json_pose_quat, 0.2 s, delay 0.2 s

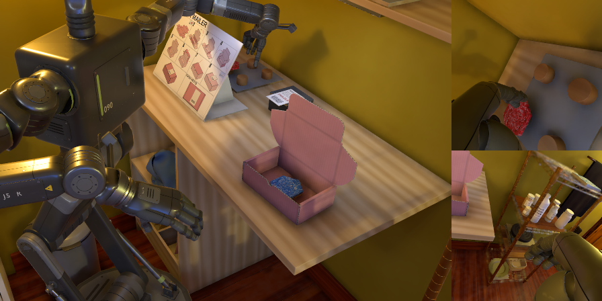R 372 -278 1130, 8 24 -97, 91 38 17, 80, tips 15 -1 124, 21 94 126, 4 95 126, -13 95 122, -28 96 107. L 167 760 1020, -17 -13 -98, 51 -86 3, 96, tips 15 12 123, 24 -106 124, 6 -107 125, -10 -41 66, -22 -39 59. Base. Camera 710 -866 1797, -30 76 -58, 92 39 4
{"right": {"position": [0.372, -0.278, 1.130], "rotation": [0.032, -0.543, -0.830, -0.126], "gripper": 0.080, "thumb": [0.015, -0.001, 0.124], "index": [0.021, 0.094, 0.126], "middle": [0.004, 0.095, 0.126], "ring": [-0.013, 0.095, 0.122], "little": [-0.028, 0.096, 0.107]}, "left": {"position": [0.167, 0.760, 1.020], "rotation": [0.042, 0.960, 0.259, -0.100], "gripper": 0.096, "thumb": [0.015, 0.012, 0.123], "index": [0.024, -0.106, 0.124], "middle": [0.006, -0.107, 0.125], "ring": [-0.010, -0.041, 0.066], "little": [-0.022, -0.039, 0.059]}, "base": [0.000, 0.000, 0.000]}

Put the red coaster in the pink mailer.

{"right": {"thumb": [0.015, 0.000, 0.124], "ring": [-0.013, 0.096, 0.122], "little": [-0.028, 0.096, 0.106]}, "left": {"position": [0.069, 0.798, 1.021], "rotation": [0.049, 0.903, 0.414, -0.100], "little": [-0.021, -0.039, 0.059]}}
